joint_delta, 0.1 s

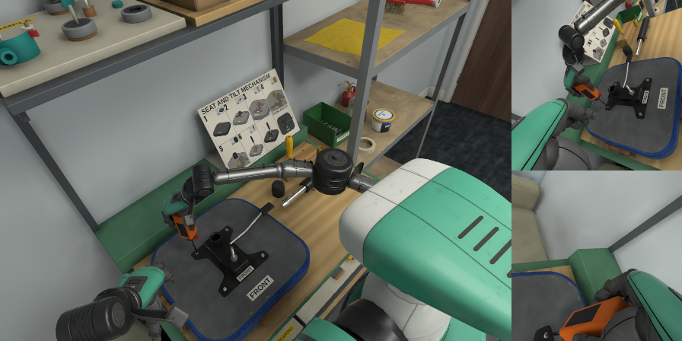R joints 100 -5 -85 53 72 -64 22, 606 153 258, 5 -10 -99, 79 61 -2, 34, tips 25 20 124, 21 70 126, 4 68 125, -12 65 120, -28 86 110. L joints 95 96 -50 116 121 -89 -16, 344 338 418, 1 0 -100, -70 71 -1, 96, tips 15 12 123, 21 -106 124, 4 -106 125, -13 -107 122, -28 -104 102. Torso joints 273. Base. Camera -8 368 1027, 55 -46 -69, -69 -72 -8

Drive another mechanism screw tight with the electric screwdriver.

R495512517511518508443484t502547479i499470488m501486494r500495498l500501499 L501502500503501500500500 B500500500
